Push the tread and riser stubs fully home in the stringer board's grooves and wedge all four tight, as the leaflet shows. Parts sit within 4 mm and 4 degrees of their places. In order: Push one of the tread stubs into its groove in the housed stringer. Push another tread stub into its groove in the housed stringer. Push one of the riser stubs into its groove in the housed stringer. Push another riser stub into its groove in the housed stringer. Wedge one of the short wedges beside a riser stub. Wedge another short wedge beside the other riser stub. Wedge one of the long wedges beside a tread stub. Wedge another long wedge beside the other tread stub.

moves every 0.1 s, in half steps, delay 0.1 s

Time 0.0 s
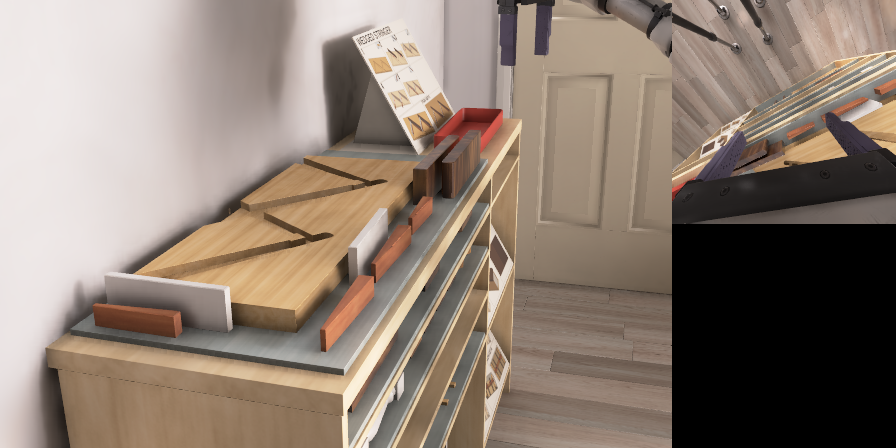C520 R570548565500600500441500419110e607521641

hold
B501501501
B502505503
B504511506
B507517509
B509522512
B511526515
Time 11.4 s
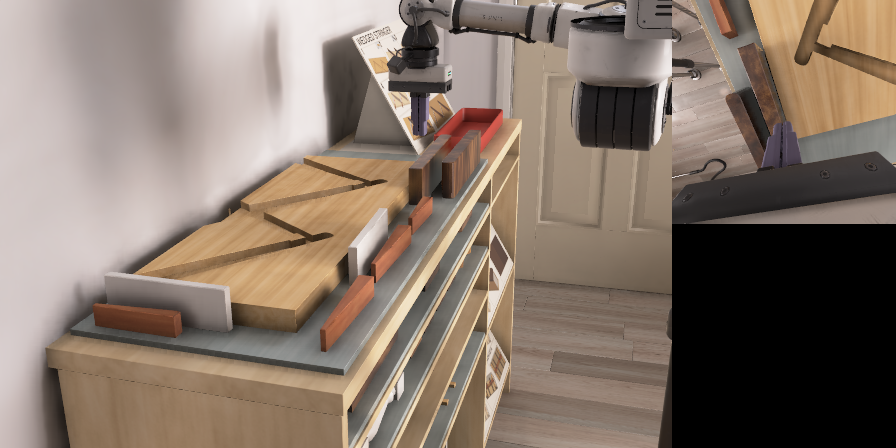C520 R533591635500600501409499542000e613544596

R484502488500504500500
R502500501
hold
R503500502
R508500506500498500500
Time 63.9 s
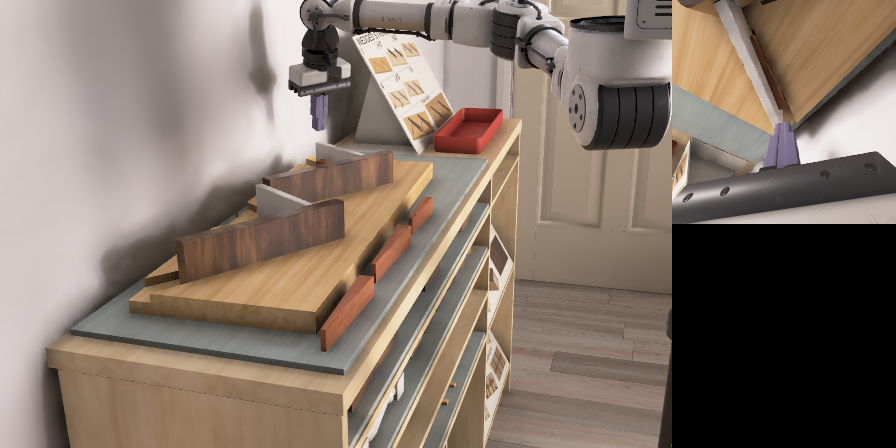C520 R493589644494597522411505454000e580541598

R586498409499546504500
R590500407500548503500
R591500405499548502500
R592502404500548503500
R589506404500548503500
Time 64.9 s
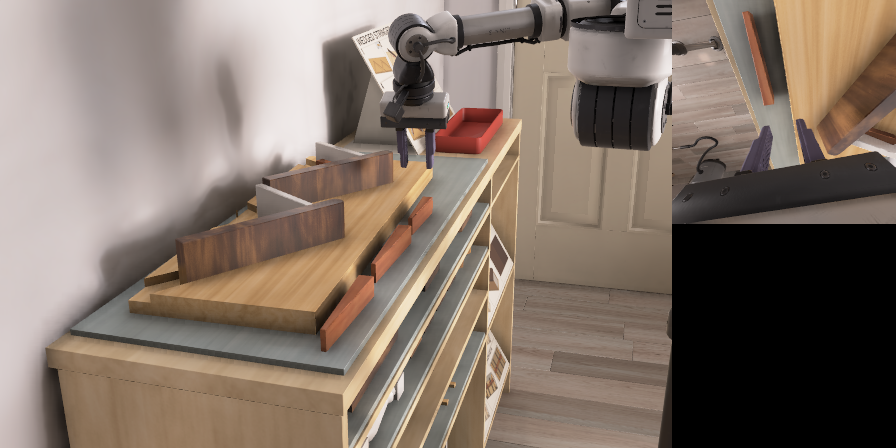C520 R535602600507596525405499530034e620537592

R512544486
R502520497498502499500
hold
R500500500
hold
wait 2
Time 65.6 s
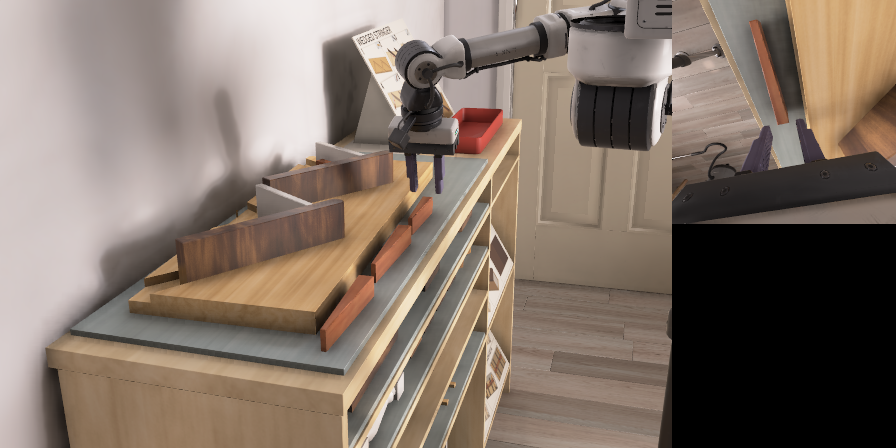C520 R536608598508597525406500533034e621540592

R500502500
R502502501
hold
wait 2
R500514500
R500526500
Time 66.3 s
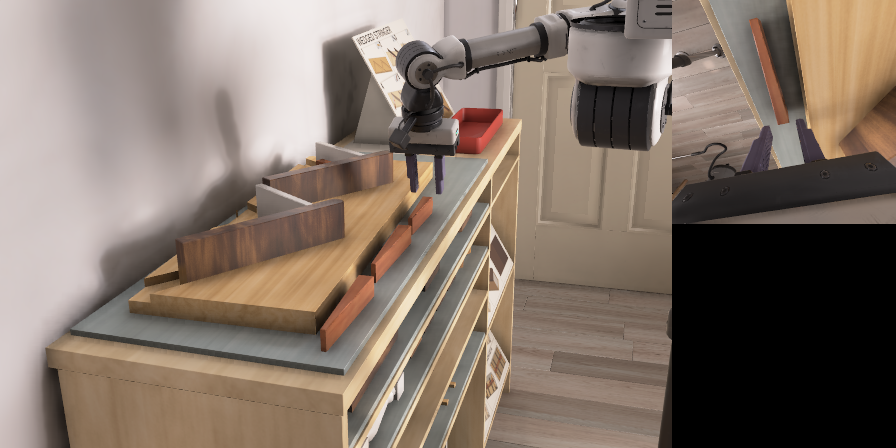C520 R537608598508597525406500533034e621540592

R500528500
R500522500
R500514500
R500508500500500500466
hold
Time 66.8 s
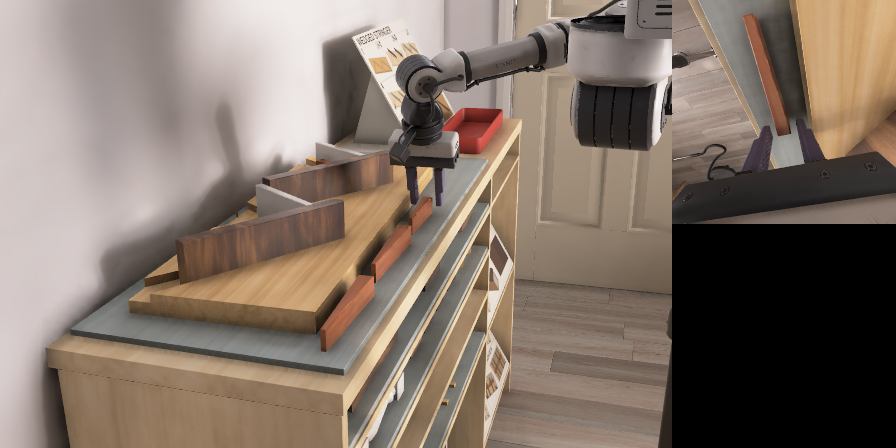C520 R537614598509597525406500533034e620543593

hold
hold
hold
hold
R500498500
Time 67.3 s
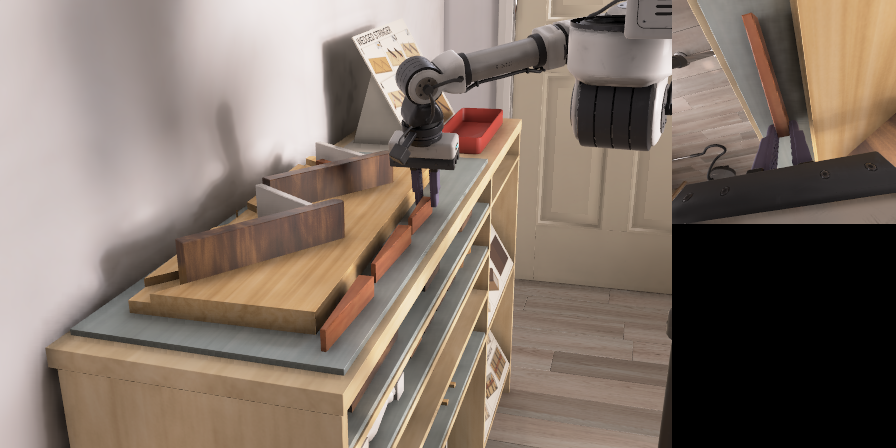C520 R537614598509597525406500533016e620543593

R500484500
R497466500
R490440500500496500500
R476418500500492500500
R445408495500480500500
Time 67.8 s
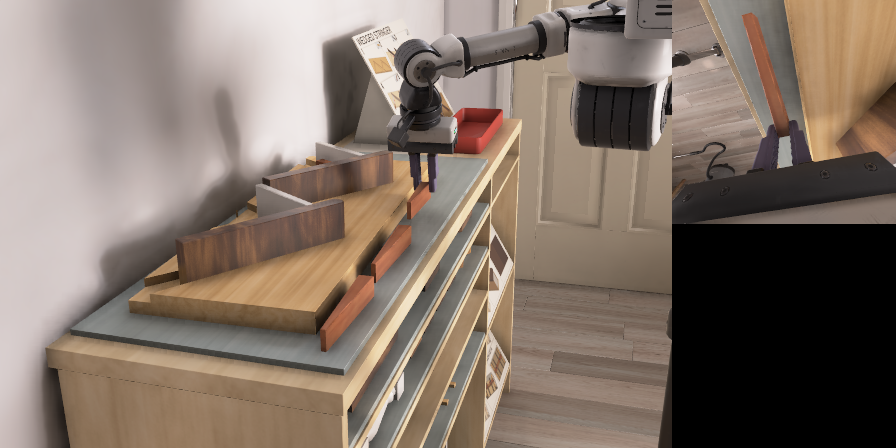C520 R534602598508597525405500530016e619537592

R414408493500470500500e429466514
R389422491500460500500e404476518
R376440489500456500500
R370466487502452501500
R368488486502452501500
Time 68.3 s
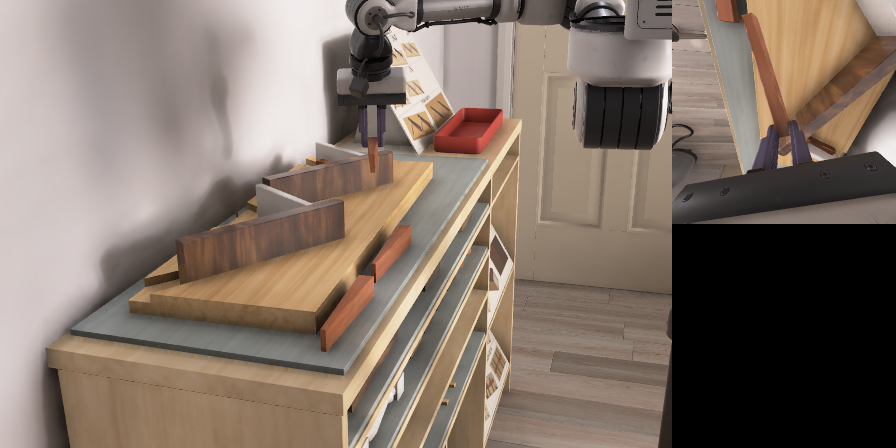C520 R506584595499597526400500496016e596530596

R368500486502452501500
R370502487502452501500
R371502485502454501500
R373504486499454502500
R382504488499456502500
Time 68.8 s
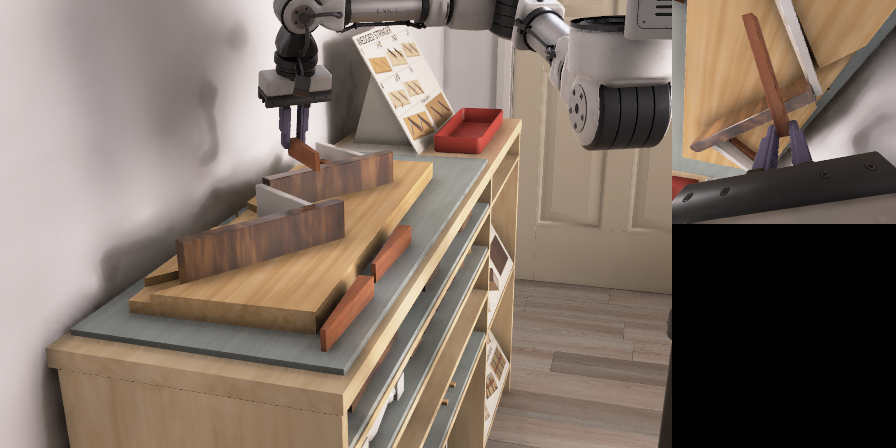C520 R472584591489597523411500455016e567533595

R398506489502462501500
R430516492502474501500
R459528496502486501500
R483532500500494503500
R494528501
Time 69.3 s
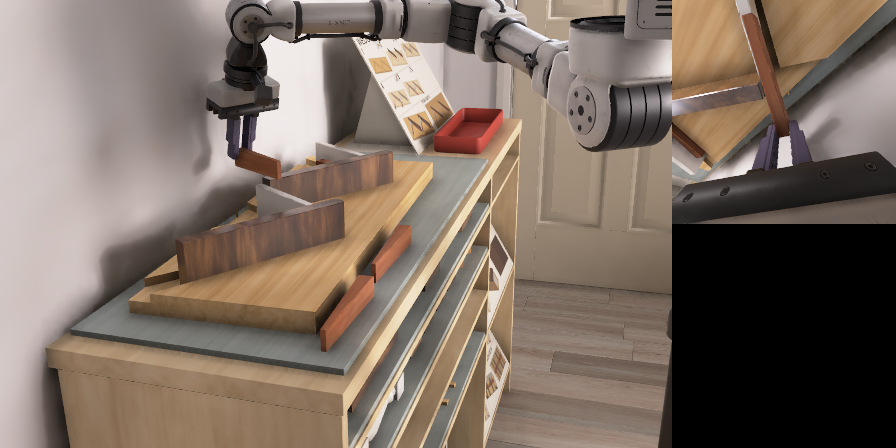C520 R455588589484597520422500437016e554538592

R502518501
hold
hold
hold
R500530500
R499560502
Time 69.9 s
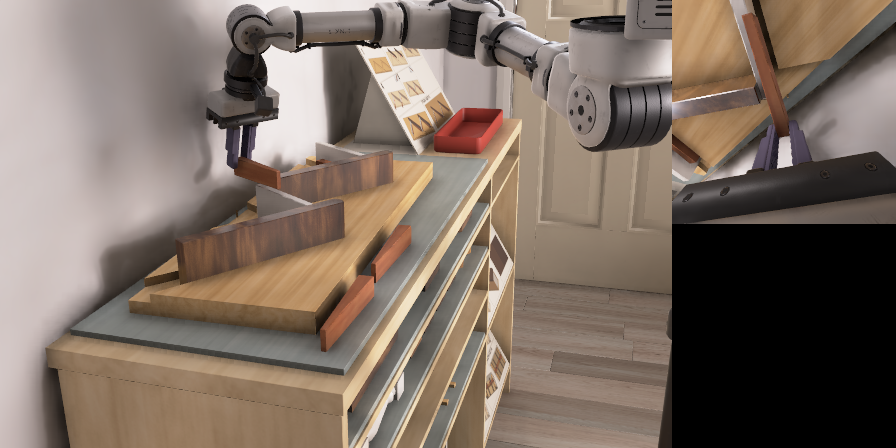C520 R455591589483596520422500437016e554540592

R499578502
R498572499
R501552498
R501530498
R502514501
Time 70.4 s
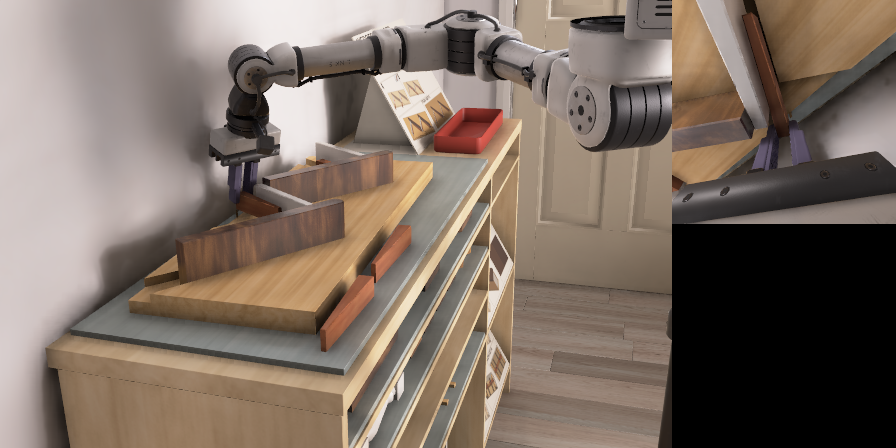C520 R455607590483596520422500437016e554547593

R500506500500500500510
R500502500
hold
hold
hold
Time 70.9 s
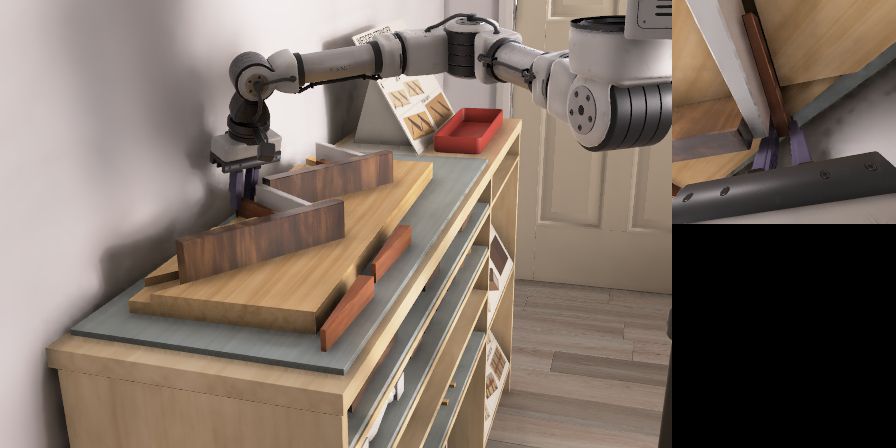C520 R455609590483597520422500437026e554547593

hold
R499500502502500501500
R491498509510504510500
R484496516519506521500e515500506
R480494518523506526500e517504507
R481494516522506525474e515502506
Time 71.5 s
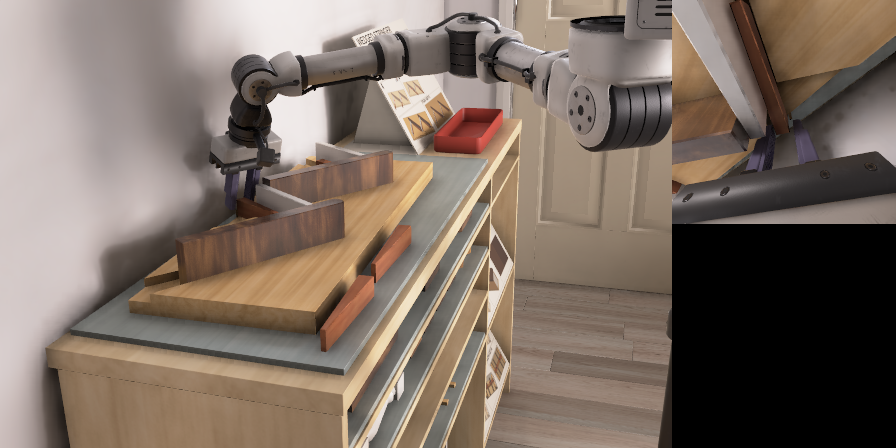C520 R453608592475592530421498439026e556548594

R488496511515504518500e508500503
Re506498502
hold
hold
hold
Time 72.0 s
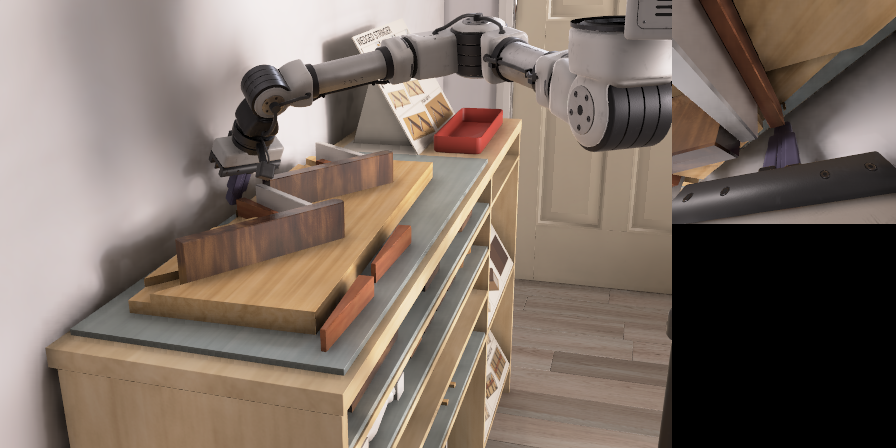C520 R451608594467586538419495441000e557547594

R501500498500500497500
R508502489492500487500
R516504477486500475500
R520504468480500469500
R524502466481500467500
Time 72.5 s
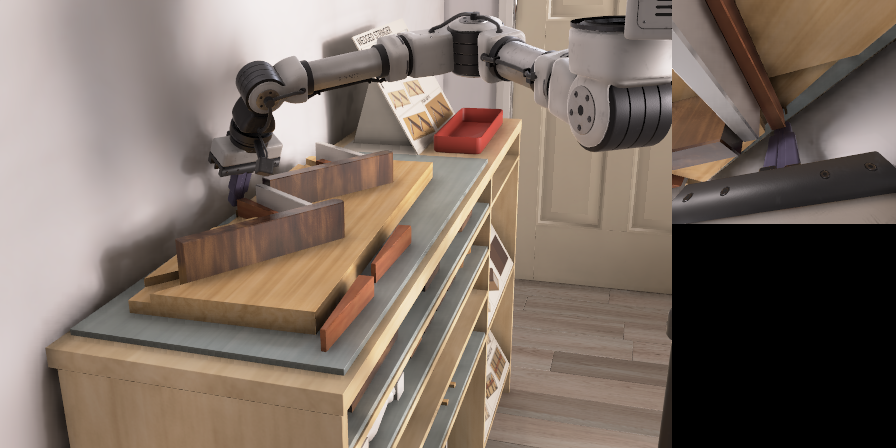C520 R454608590480593530419502441000e553546593

R523502467486500475500
R523500470489500488500
R522500472493502495500
R521500473495502497500
R516500477
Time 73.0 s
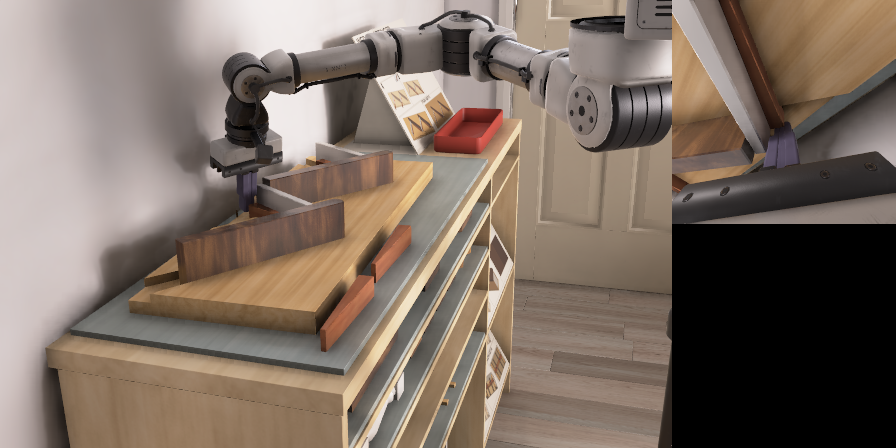C520 R459608582491597522419506441000e552546592

R510502485498500499500
R507500490
R505500493
hold
hold
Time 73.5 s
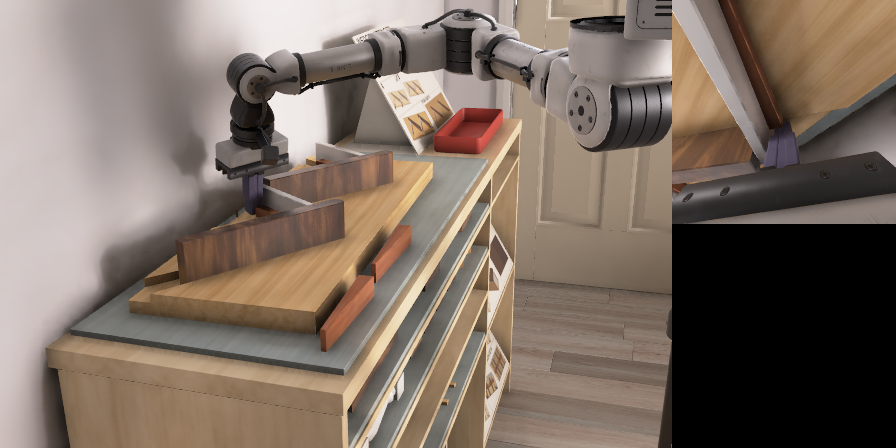C520 R461608580492597521419506441000e553545592

hold
R497502505
R492500511
R491486513
R495466507
R499438502
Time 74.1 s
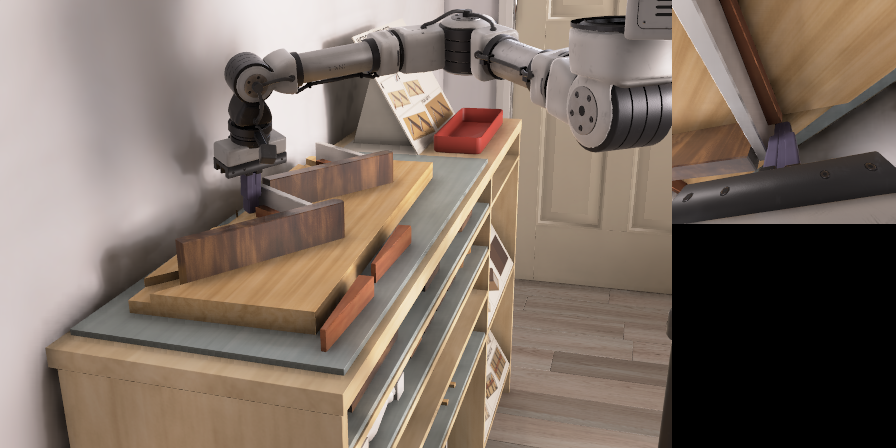C520 R460607581492598521420506441000e552544592

R501420498
R506422487500504500500
R517440473502512501530
R534464448503522502500
R551486424505530503500e510482500
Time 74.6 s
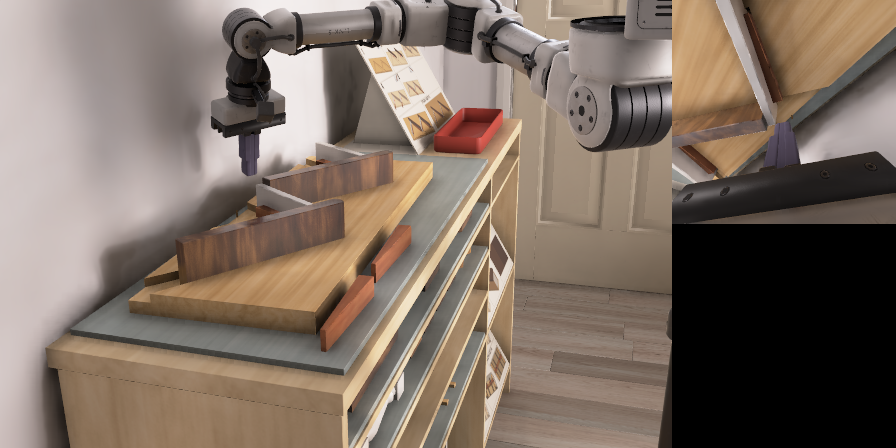C520 R462589577492597522416506446000e554535591

R561496406507538505500
R568500396508542506500
R569500392508542506500
R571500391507542505500
R571502391508544503500
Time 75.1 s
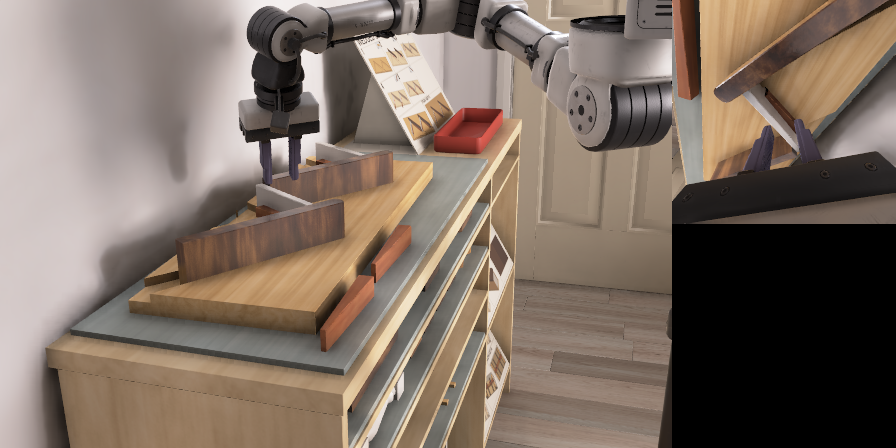C520 R479588552496595530403503478030e552528588

R571506391508544503500
R571524391509544501500
R570546393507542500500
R569568399507540500500
R562578409507536500500
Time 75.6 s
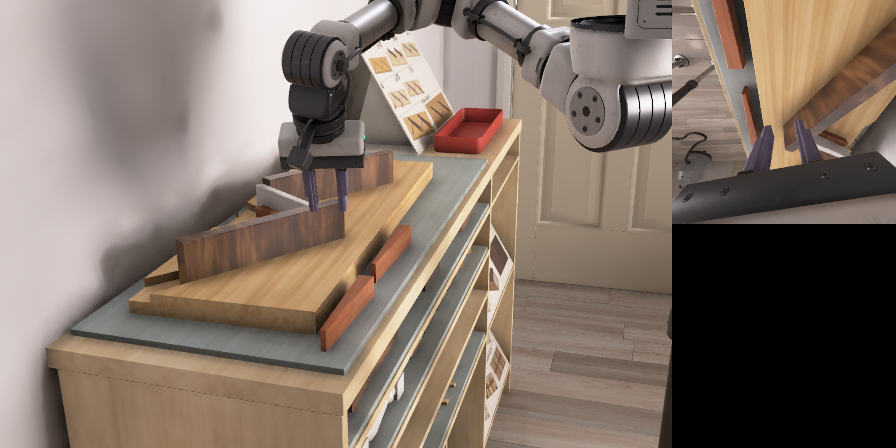C520 R497595524506593537401500516030e536525577

R547564433506528499500
R530542457503518500500
R514520480
hold
R501500498498500499500
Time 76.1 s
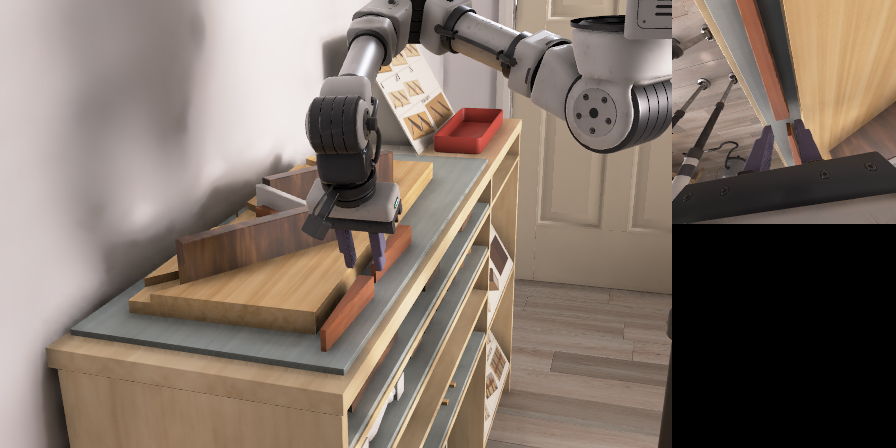C520 R506607511513591539406499533030e526529570

hold
R500502500
R498514499
R498526499
R498526499
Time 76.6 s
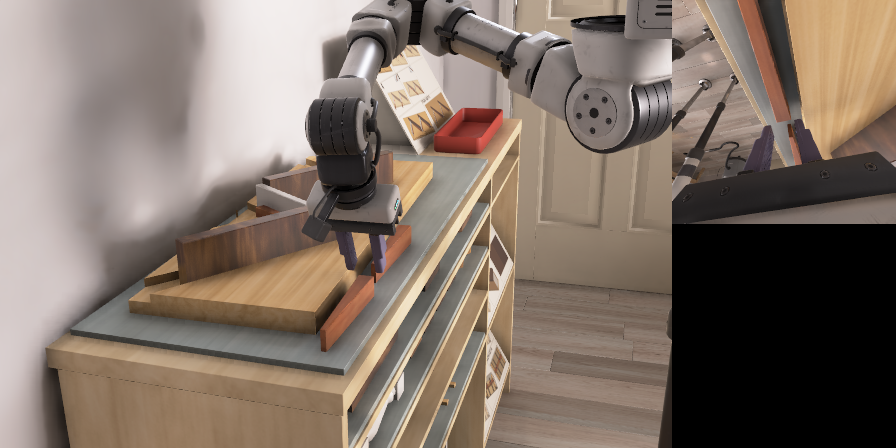C520 R506609511513591538406500533030e525531570

R498520499
R500514500
R500508500500500500470
hold
hold
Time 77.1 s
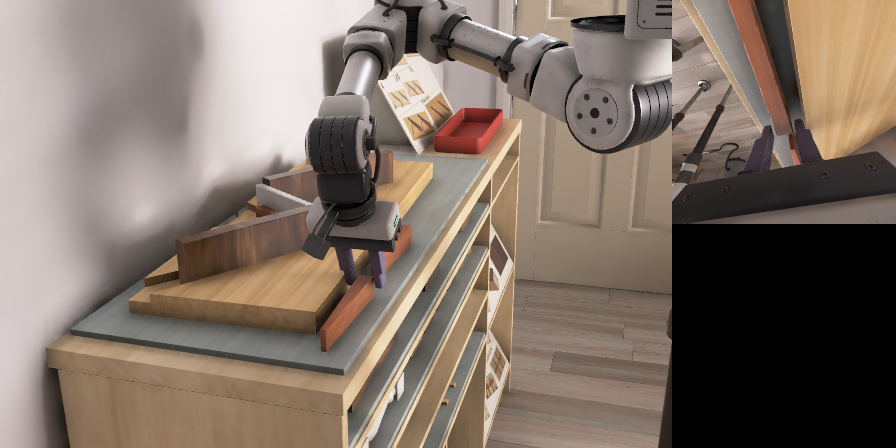C520 R505613511513591538406500533030e524532570

hold
hold
hold
R500498500
R500484500
R500466500
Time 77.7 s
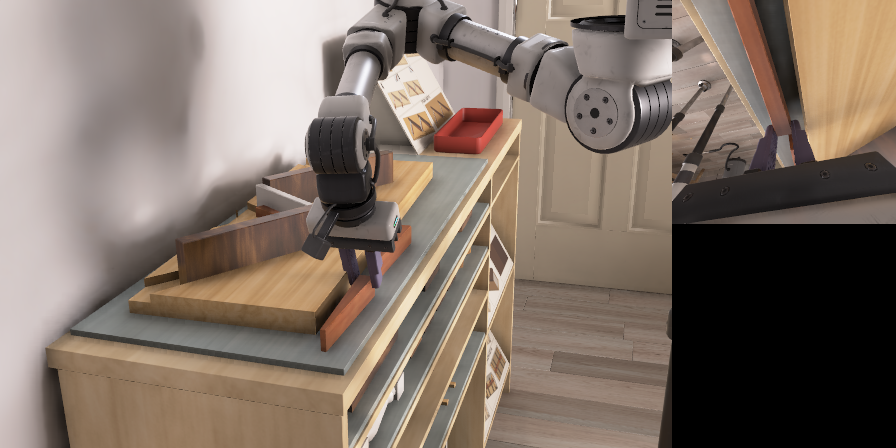C520 R505613511514591538406500533020e525532570

R499440502500502500500
R498420503500504500500
R493408510500516500500
R488408521500530500500
R481424533501550498500
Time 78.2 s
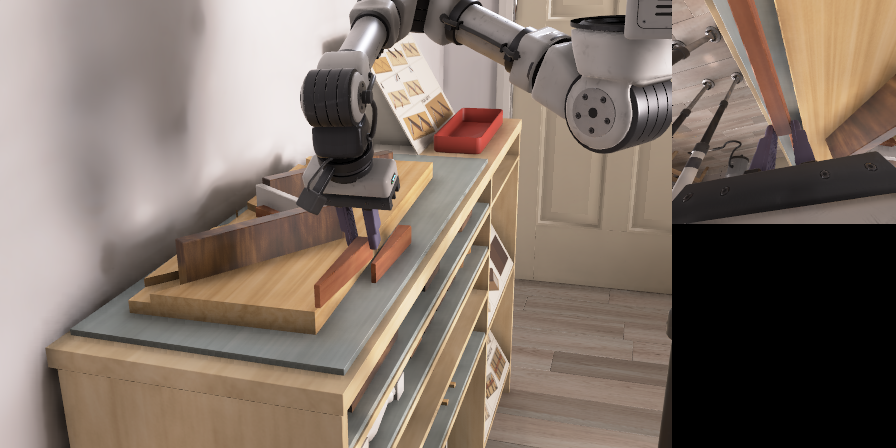C520 R505594512516592537409500540020e532521572

R476446542501564498500
R472472546501574498500
R471490548500576500500
R471500548500576500500
R469502547500576500500
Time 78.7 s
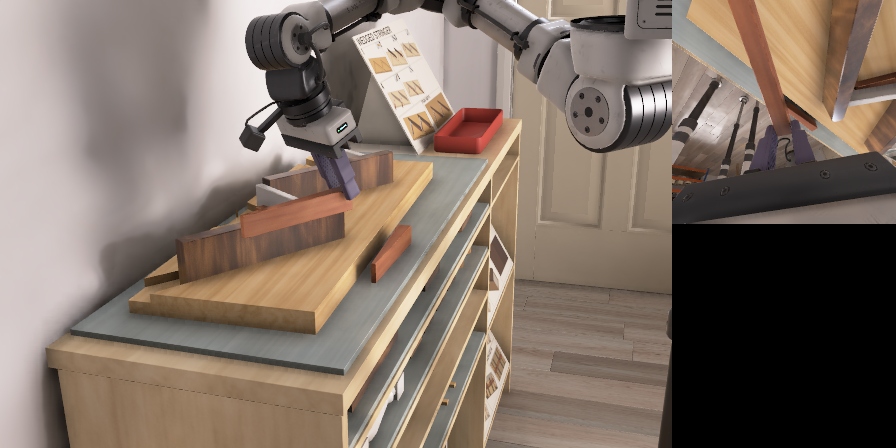C520 R498584523535591521448501585020e540518577

R468502546502576501500
R466500545502576501500e520522524
R465500546500576500500e518536530
R465502546500576500500e520528527
R463502545500576500500
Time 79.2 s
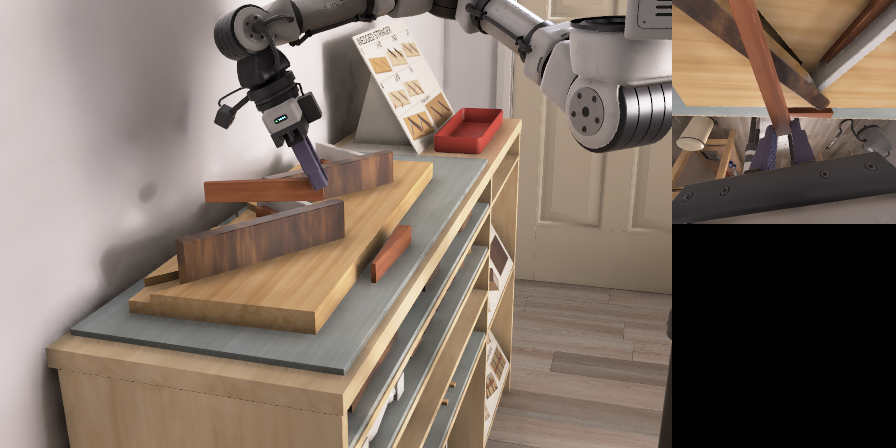C520 R490584535540591493515501599020e546523583

R463500545500576500500
R462500547500576500500
R459502547502576501500e525514517
R459502547502576501500e524526522
R459500547500576500500
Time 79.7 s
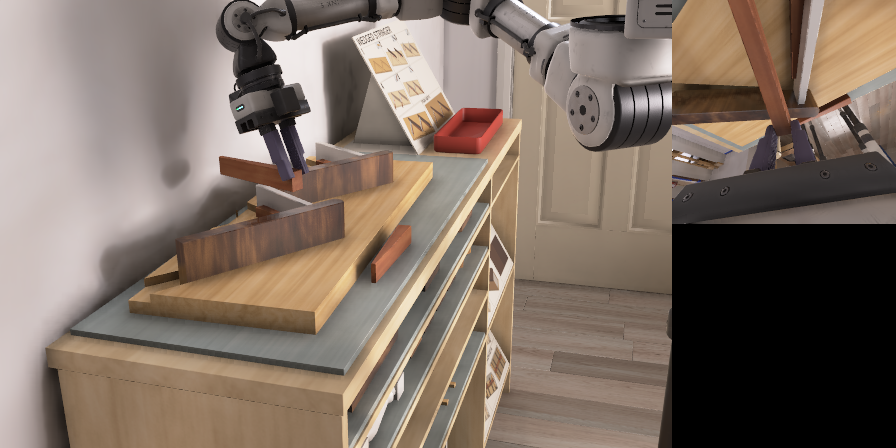C520 R479585547526591469575501566020e552526587

R460500550500576500500
R458500549500576500500
R456500552500576500500
R458500553500576500500e525502510
R459500554503576500500e525510513
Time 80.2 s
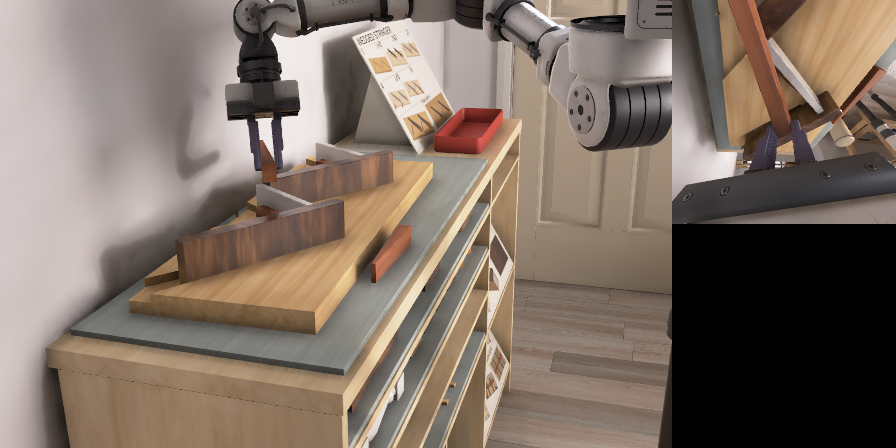C520 R468584561501591459600500503020e559526590

R458500553503576500500
R458500556502576501500
R458502556500576500500e517500504
R462506554500572500500e512502504
R465510549500566500500e504492498
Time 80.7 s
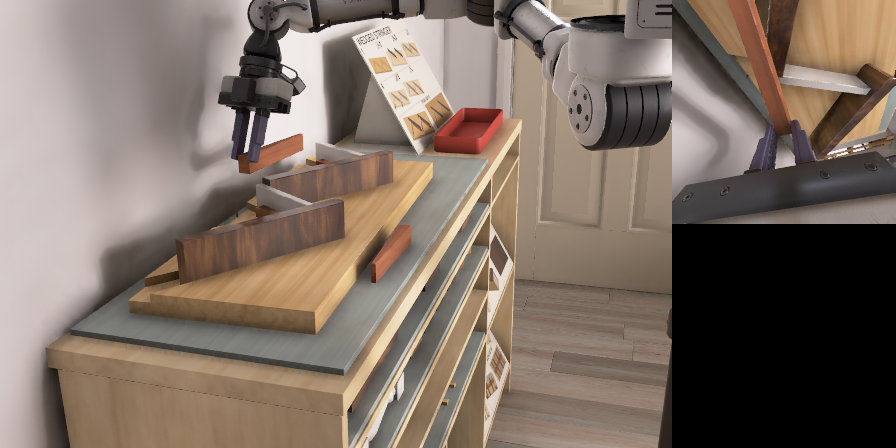C520 R458585575475591468579500439020e563527591

R475514536502548501500
R485514521502530501500
R493510510500514500500
hold
hold
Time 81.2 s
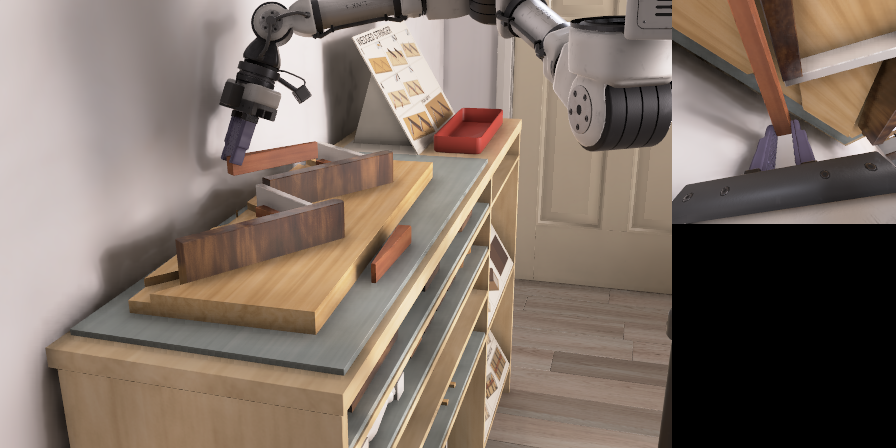C520 R453588582466591477556500417020e563525591

hold
R500520500
R498544499503500500500
R500560497
R500564497
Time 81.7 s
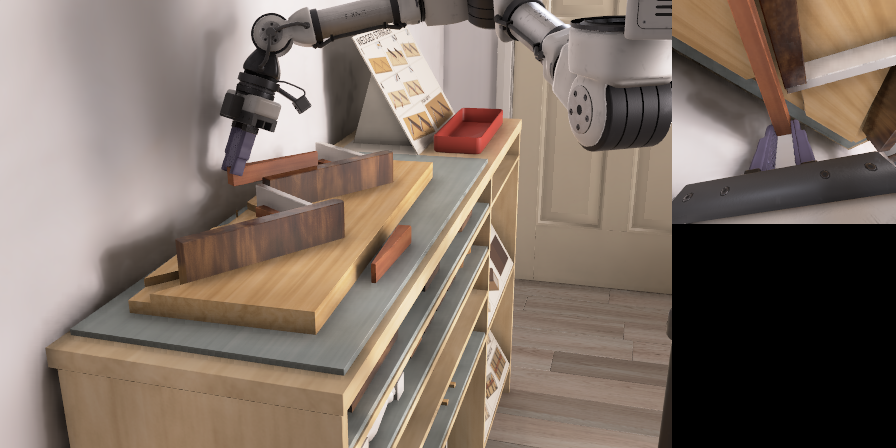C520 R453595582466592478556501417020e562527591

R500560500
R500554500
R500538500
R501524498
R500512500
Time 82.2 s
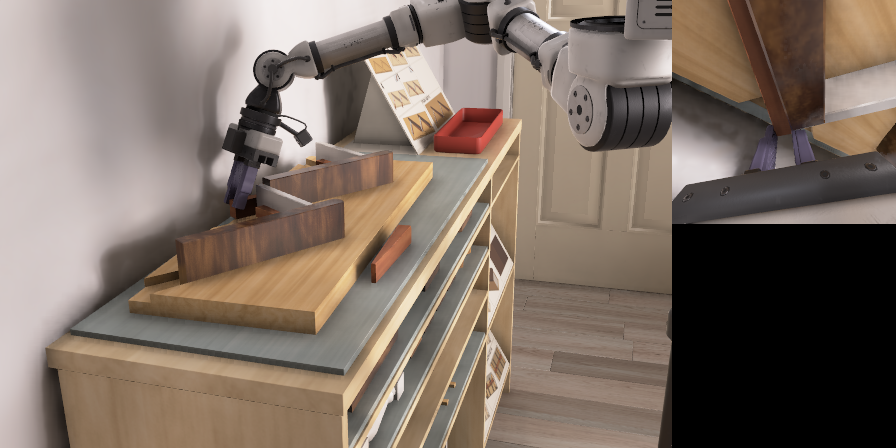C520 R453607582466592478556501417020e560533593

R500508500500500500511
hold
hold
hold
R500502500
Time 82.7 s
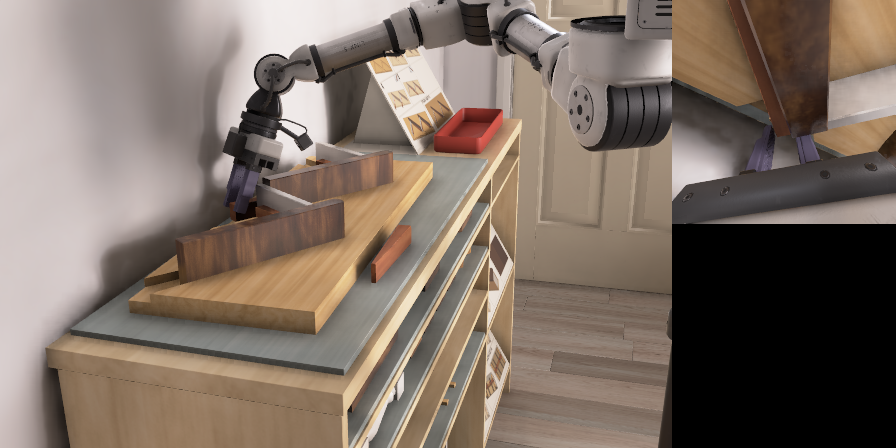C520 R453608582466591478556501417031e560533593

hold
R498498499
R492498494503498507500
R484498488508494513500
R480496486510492517500
R480496486510494517500
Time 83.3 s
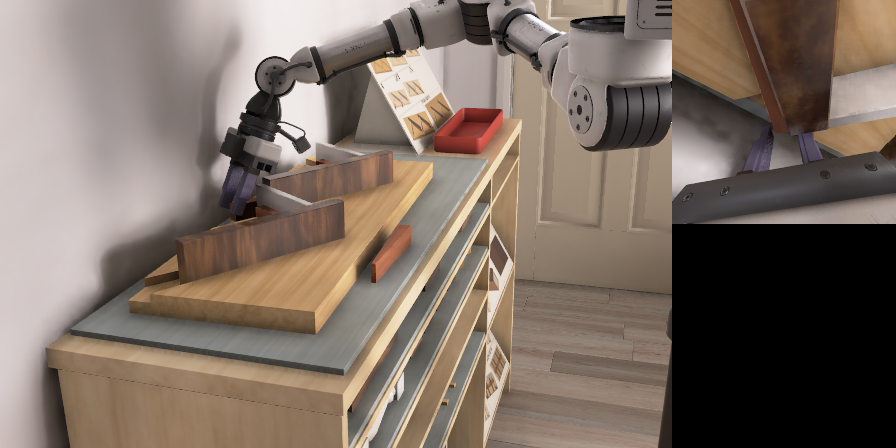C520 R450608580460590481558509419031e561533593

R487496494
R495498497502498504500
hold
R500500500500500500469
R500500500
hold
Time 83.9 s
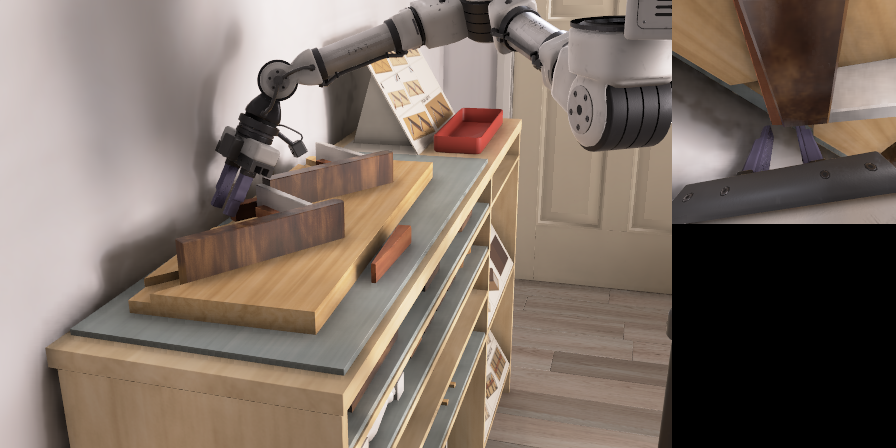C520 R448607579456588483559514420031e561532593

hold
hold
hold
R502500501498500499500
R509504509493500493500
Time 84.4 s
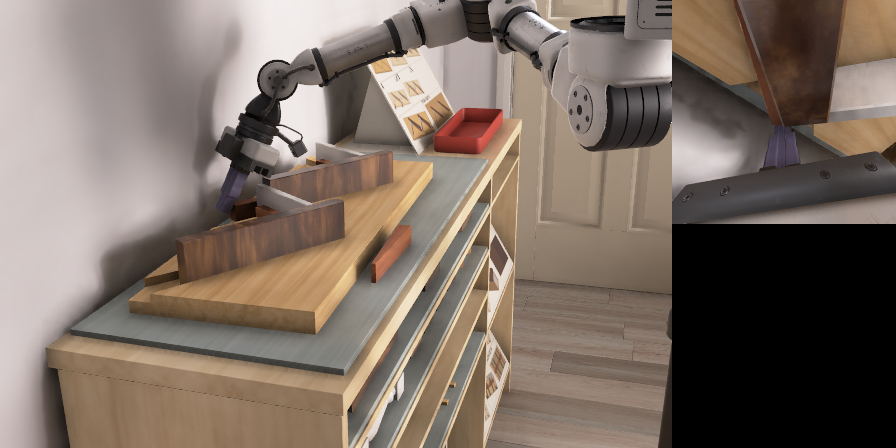C520 R448607579456588483559514420000e561532593

R520506517489500485500
R528506522485500480500
R530502523484500477500
R532500525493500478500
R532500525505500482500
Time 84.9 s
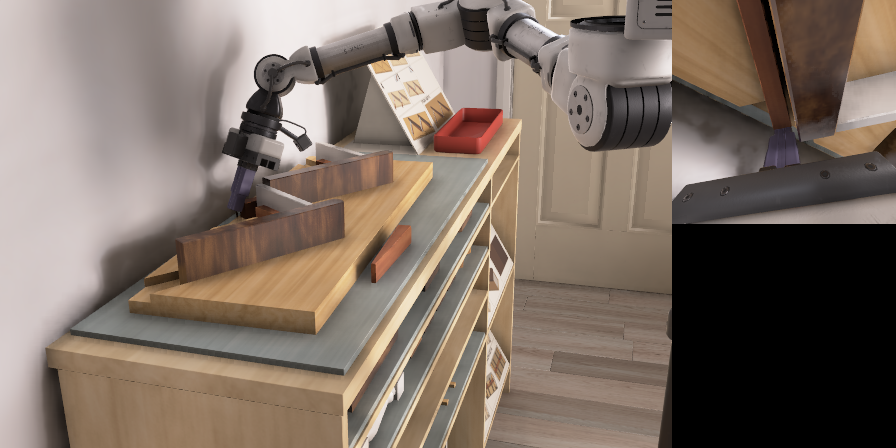C520 R454608584470591473559496420000e560536593

R534502524512500484500
R534502524512498484500
R533502526512498484500
R532500525512498486500
R525500517509500491500
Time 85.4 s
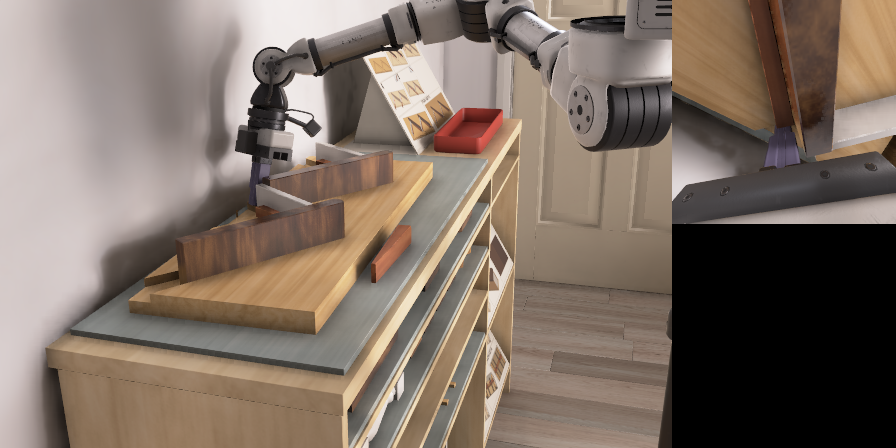C520 R463608590484597482559495420000e560530592

R516500512
R509500509
R505500506
hold
hold
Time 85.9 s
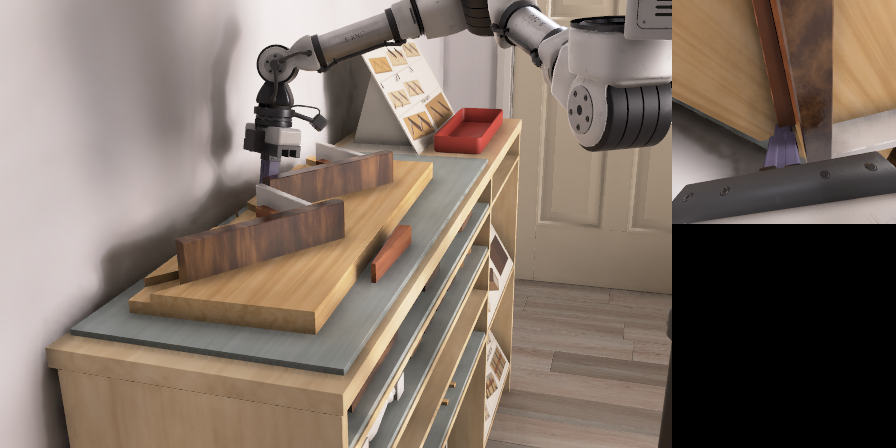C520 R466608592486598484559495420000e561529592

R497500498
R491498491
R491484491498500499500
R495466497
R497440500500500500500
R500422500e510470492
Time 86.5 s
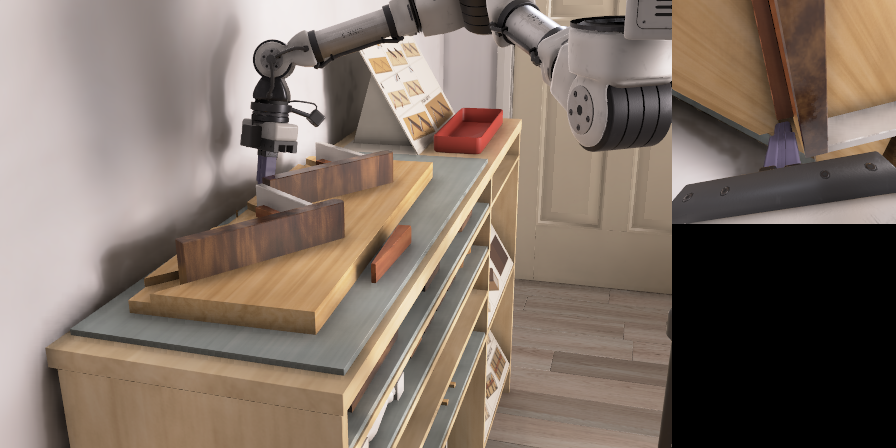C520 R465604591487598483559494420000e560526590

R504424498501498498500e512480496
R515440493502496497500e513492502
R538466480509490491500e524500507
R565488467513482485535e535506513
R589498453519472479500e541508514
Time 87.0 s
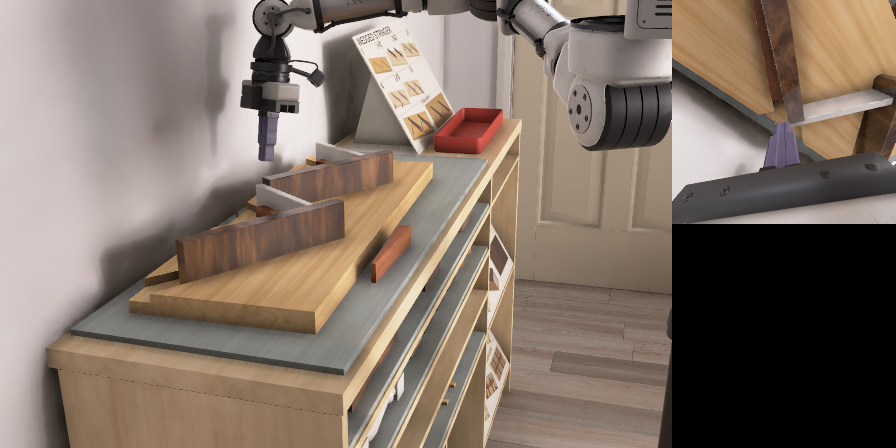C520 R470589588492599487563496423000e566524591

R605500444526468477500e547506513
R616502440532466476500e545510512
R617506441533464477500e543498505
R616524442532464479500e535494503
R613544443533466481500e525506506
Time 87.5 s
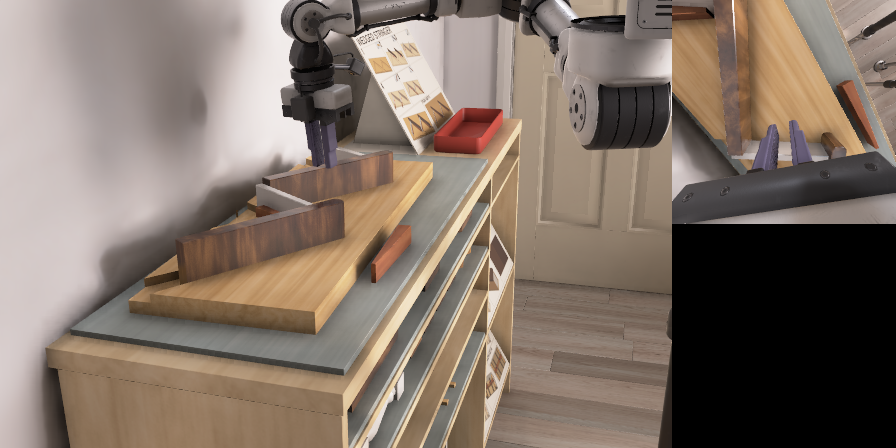C520 R498590574511598514582499443031e578524594

R605564444531468483500e508510506
R594574449529470486500e490506500
R571562462521478491500
R544540475513486495500
R521520488505494496500
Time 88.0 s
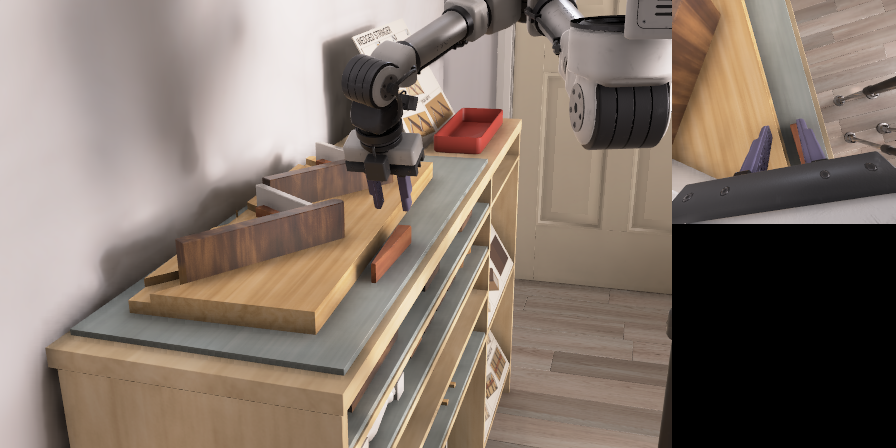C520 R521605562515590542594501465035e577525594

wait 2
R500500500500500500500
hold
R500502500
R500514500
R502528501
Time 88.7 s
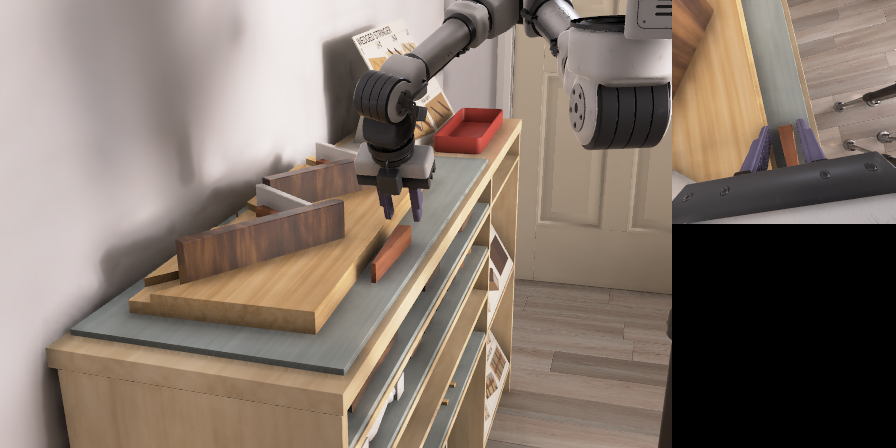C520 R523607561515589543594500466035e576526594

R500530500
R500522500
R500514500
R500508500500500500465
hold
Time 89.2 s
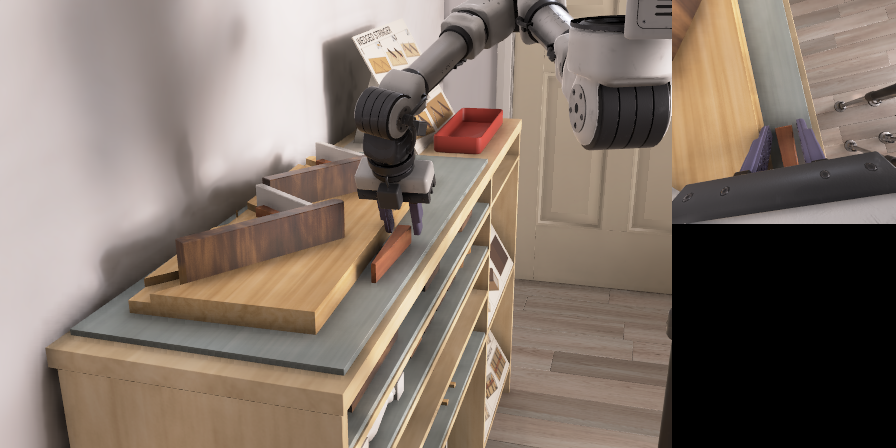C520 R523613562515589543594500466035e574529595

hold
hold
hold
hold
R500498500
R500484500
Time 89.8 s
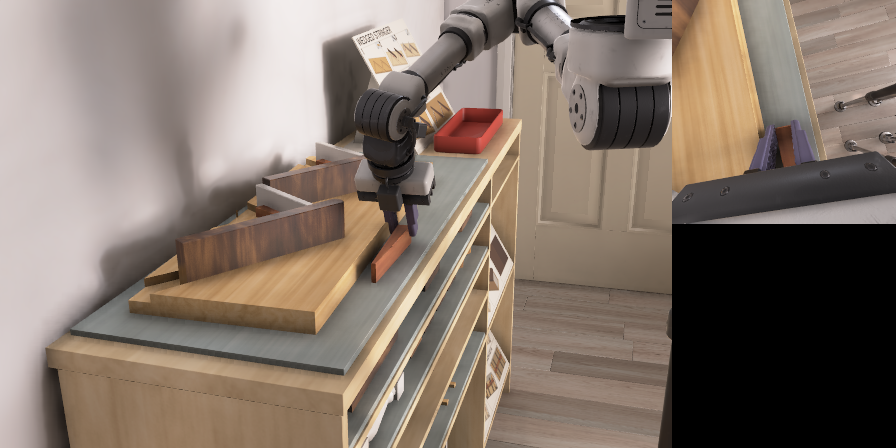C520 R523613561515589543594500466020e574529595

R500466500500498500500
R494440498500494500500
R485420494500488500500
R462408485500474500500
R440408475501456498500
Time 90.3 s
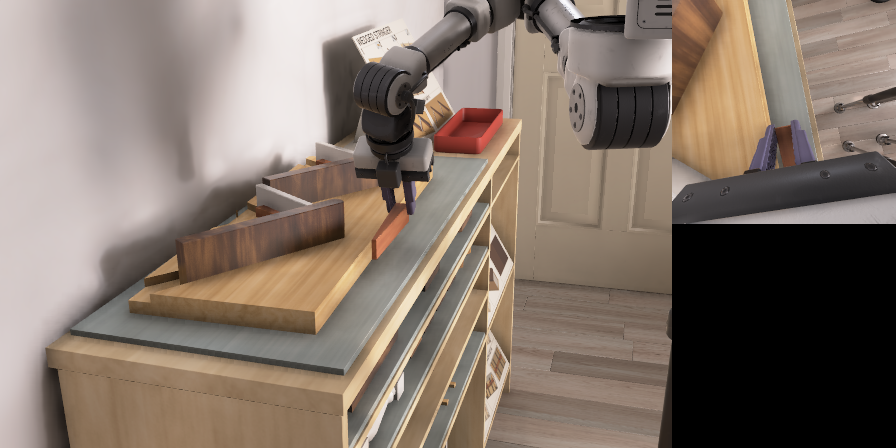C520 R521599560512589544596500473020e577520592

R417422461501440498500e461488490
R403442454500428500500e444528503
R398470450500424500500e439542506
R398490450499422502500
R398500448499422502500
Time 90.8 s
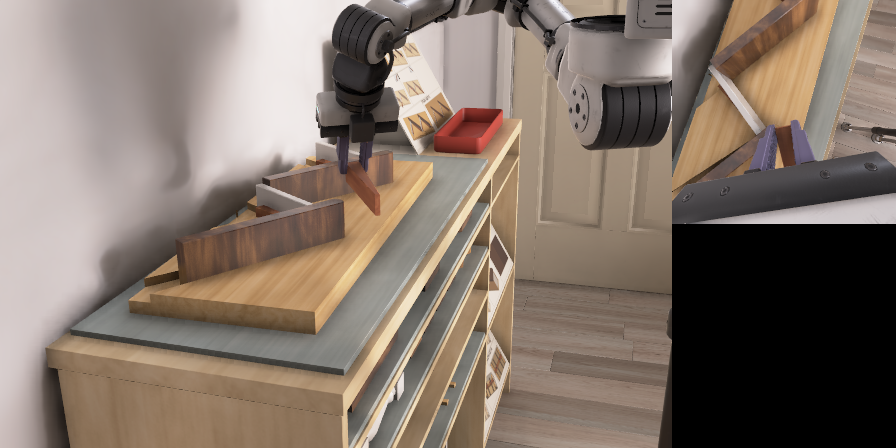C520 R498584549487589544595499531020e564523591

R399500446500422503500
R400502444500422503500
R400504444499422502500
R401504443497422500500
R401504443499422502500
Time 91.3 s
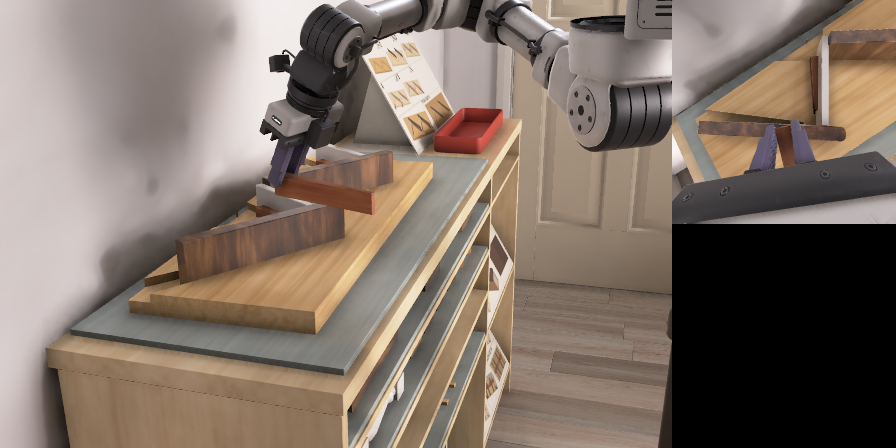C520 R472584535462589525553499585020e552530589

R404502442499422502500
R405502440499424502500
R407504442499424502500
R408506443499424502500
R415508447497428500500
